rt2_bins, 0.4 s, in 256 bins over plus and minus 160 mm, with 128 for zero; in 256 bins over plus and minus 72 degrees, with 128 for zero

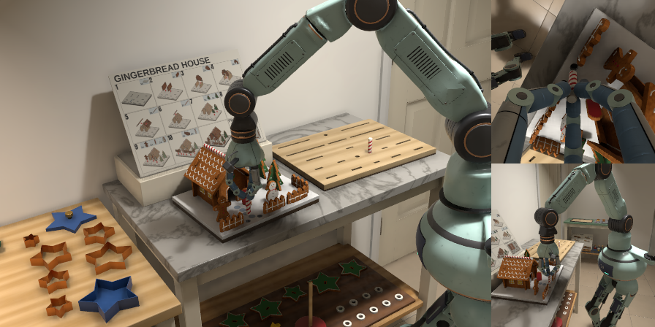R 497 95 963, 0 0 -100, 80 -60 0, 7, tips 0 -12 146, 8 5 146, -11 6 146. Camera 101 1226 1628, 30 -85 -44, -95 -31 -5

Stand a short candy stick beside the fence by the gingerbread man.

0 128 129 120 128 128 128 255 128 128 128 128 128 128 128 128 128
